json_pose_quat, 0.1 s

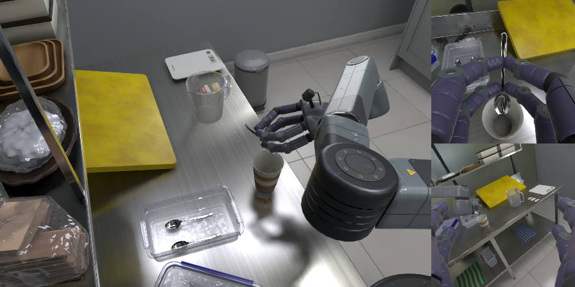R 473 -92 416, 48 86 -15, 82 -50 -29, 151, tips 22 -87 176, 22 87 176, -22 87 176, -22 -87 176. L 512 515 220, 29 86 -41, 95 -32 0, 0, tips 22 8 175, 22 -8 175, -22 -11 176, -22 10 176. Camera -70 827 874, 66 -20 -72, -33 -95 -3
{"right": {"position": [0.473, -0.092, 0.416], "rotation": [0.409, -0.703, -0.285, -0.507], "gripper": 0.151, "thumb": [0.022, -0.087, 0.176], "index": [0.022, 0.087, 0.176], "middle": [-0.022, 0.087, 0.176], "ring": [-0.022, -0.087, 0.176]}, "left": {"position": [0.512, 0.515, 0.220], "rotation": [0.317, -0.682, -0.489, -0.441], "gripper": 0.000, "thumb": [0.022, 0.008, 0.175], "index": [0.022, -0.008, 0.175], "middle": [-0.022, -0.011, 0.176], "ring": [-0.022, 0.010, 0.176]}}

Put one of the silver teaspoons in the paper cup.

{"right": {"position": [0.474, -0.093, 0.416]}, "left": {"position": [0.511, 0.513, 0.194], "rotation": [0.317, -0.683, -0.489, -0.441], "thumb": [0.022, 0.006, 0.174], "index": [0.022, -0.005, 0.174], "middle": [-0.022, -0.006, 0.174], "ring": [-0.022, 0.006, 0.174]}}
